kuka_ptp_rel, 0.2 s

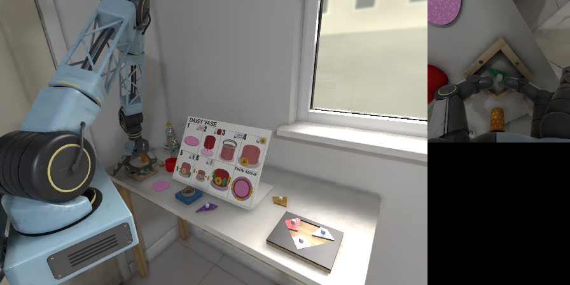R joints -37 46 26 115 136 -25 124, 374 516 782, 1 7 -100, -88 48 2, 18, tips 0 -22 158, 30 125 157, 0 19 160, -30 124 158. Torso joints 489. Camera 102 -534 1326, 52 76 -38, 81 -58 -6

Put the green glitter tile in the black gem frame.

PTP_REL {A1 -0.48, A2 0.12, A3 -0.43, A4 0.26, A5 -0.28, A6 0.50, A7 0.52}
GRIP(17.8)
